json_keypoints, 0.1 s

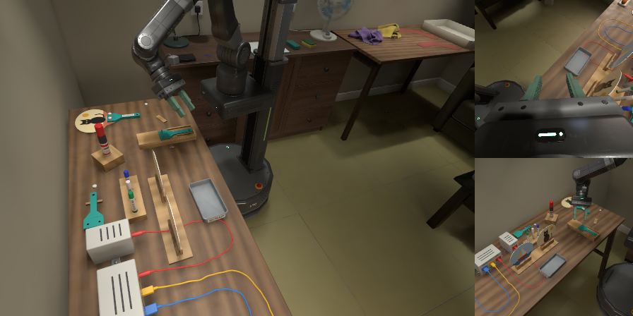R 416 297 228, -35 65 -67, 81 57 13, 50. Base. Camera 720 1051 781, -42 -59 -69, -86 51 9
{"arm": {"points": [457.7, 218.4, 308.4, 387.6, 276.7, 223.0, 444.1, 316.5, 232.1]}, "base": [0.0, 0.0, 0.000]}

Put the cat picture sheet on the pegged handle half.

{"arm": {"points": [444.8, 213.9, 296.2, 385.6, 291.2, 217.8, 449.7, 317.2, 226.1]}, "base": [0.0, -0.1, 0.000]}
